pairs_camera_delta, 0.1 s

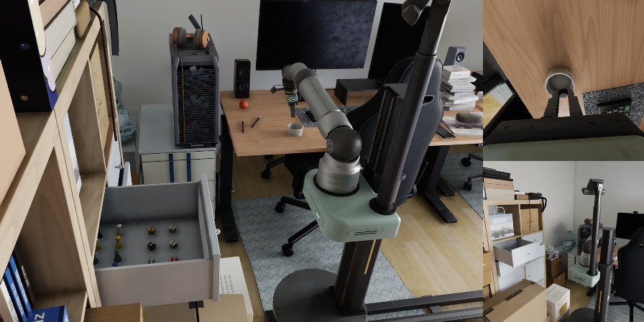R 265 -240 2151, 14 83 53, -3 -54 84, 17. Base. Camera 1770, 4 -84 -54

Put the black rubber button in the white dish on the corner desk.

position x=+2 y=+3 z=+0 grip=-4 | base forward=+0 left=+0 turn_left=+0.0
